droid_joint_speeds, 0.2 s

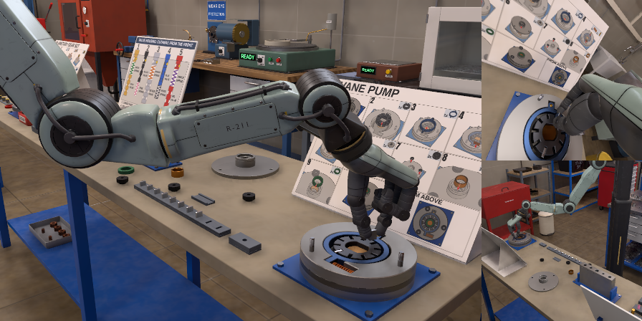R joints -10 28 76 11 -68 -18, 737 165 77, 0 0 -100, 89 45 0, 2, tips 20 40 149, 22 68 151, 8 54 76, -14 51 67. Torso joints 693. Base. Camera 622 -575 430, -14 94 -31, 99 15 0

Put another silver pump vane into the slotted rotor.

[0.01, 0.02, -0.04, 0.02, 0.02, -0.03, 1.00, 0.000, 0.000, 0.000, 0.000, 0.000, 0.000, 0.000, 0.000, 0.000, 0.000, 0.000, 0.000, 0.000, 0.000, 0.000, 0.00]
